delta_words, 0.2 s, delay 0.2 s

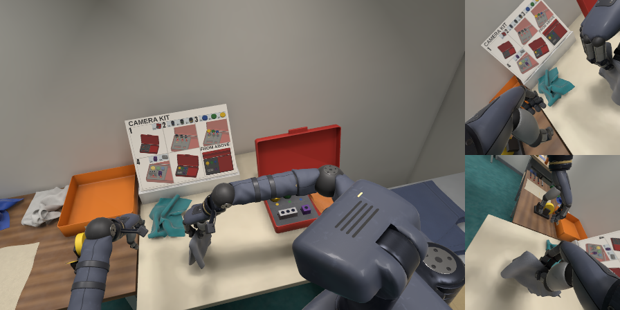R -172 839 590, 0 100 0, -98 0 21, 0, tips 17 41 123, 22 58 125, 5 54 127, -13 49 122, -27 51 109. L -367 823 575, 0 100 3, -6 3 -100, 41, tips 15 -19 124, 21 -74 125, 4 -74 125, -13 -75 122, -28 -77 109. Base. Camera 977, -4 64 76, 100 7 0

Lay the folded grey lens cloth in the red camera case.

R right 49 up 26 away 8 tipnear 1 cw 5 tipright 1t502530485i498482493m500486493r500500500l500500500 L right 0 open 1t500500500i500500500m500500500r500500500l500500500 B500500500
